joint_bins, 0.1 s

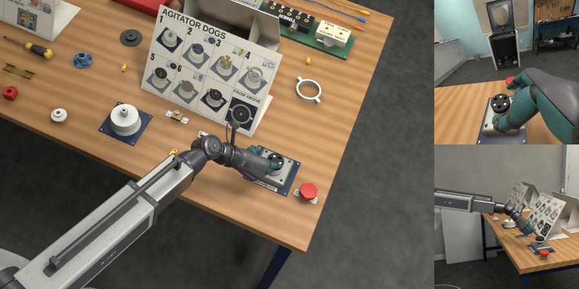R joints 5 80 119 124 48 -45, 784 -177 113, 74 -9 -67, -10 -100 2, 41, tips 15 6 122, 15 89 122, 6 36 86, -9 31 78, -18 32 70. Torso joints 617. Camera 64 -391 1377, 45 25 -86, 58 -81 7

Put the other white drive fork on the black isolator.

123 130 117 130 130 126 106 128 128 128 128 128 128 128 128 128 128 128 128 128 128 128 128
